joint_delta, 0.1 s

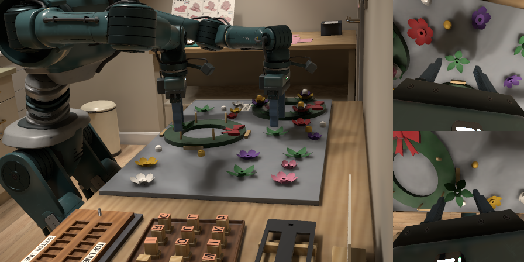R joints 92 26 -103 123 -96 79 -96, 321 -54 85, 0 0 -100, 23 -97 0, 66. L joints 71 13 -72 65 -112 94 -138, 553 73 59, -1 0 -100, -10 -100 0, 76. Torso joints 374. Base. Camera 701 -1291 453, -25 92 -29, 97 24 -7

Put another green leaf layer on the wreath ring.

R502432501488507495530499 L502500501502501503501500 T498 B500500500
